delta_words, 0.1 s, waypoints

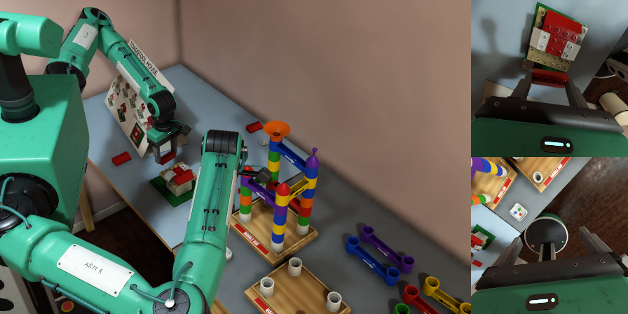R -14 866 793, 0 100 0, 8 0 -100, 110. L -214 1111 1297, -1 100 0, -66 -1 -75, 62. Base. Camera 1234, 1 65 76, 100 -2 0

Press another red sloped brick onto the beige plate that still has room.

R right 0 tipaway 0 L right 20 down 5 near 14 cw 9 close 10 B500500500
